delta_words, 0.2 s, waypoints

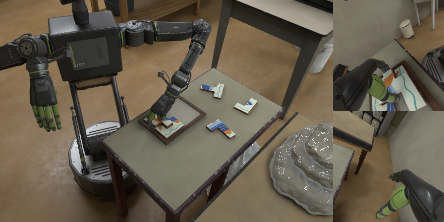R -354 691 651, 0 100 0, 32 0 -95, 96, tips 15 -12 123, 21 106 124, 4 106 125, -13 107 122, -28 104 102. L -14 963 889, -5 100 -1, 72 4 69, 73, tips 17 0 125, 24 -87 126, 7 -87 125, -10 -43 56, -22 -42 51. Base. Camera 1006, 2 71 70, 100 -3 0

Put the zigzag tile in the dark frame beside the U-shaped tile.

R right 0 L down 4 tipaway 0 close 14t500469498i499517499m500514498r500500500l500500500 B500500500
